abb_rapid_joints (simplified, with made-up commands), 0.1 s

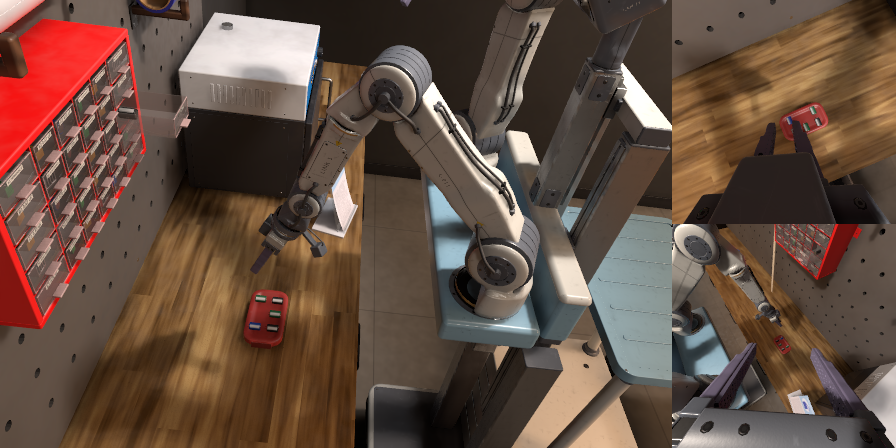R joints 59 -12 90 44 113 83, 508 -261 777, 42 54 -73, 79 -61 -1, 80. L joints -20 39 123 12 -5 -11, 709 34 275, 38 -12 -92, -31 -95 -1, 24. Torso joints 960. Camera 581 851 1129, -2 -75 -66, -99 -6 10
T_ROB_R: MoveAbsJ [58.6,-12.1,90.0,43.8,113.1,83.4], v10, fine, tool0;
T_ROB_R: g_MoveTo 80.0;
T_ROB_L: MoveAbsJ [-20.0,38.7,123.0,12.1,-5.5,-10.7], v10, fine, tool0;
T_ROB_L: g_MoveTo 23.5;
Set_torso [959.6];

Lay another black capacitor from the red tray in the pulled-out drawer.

T_ROB_L: MoveAbsJ [-25.1,48.7,123.5,26.4,-18.1,-14.8], v600, fine, tool0;
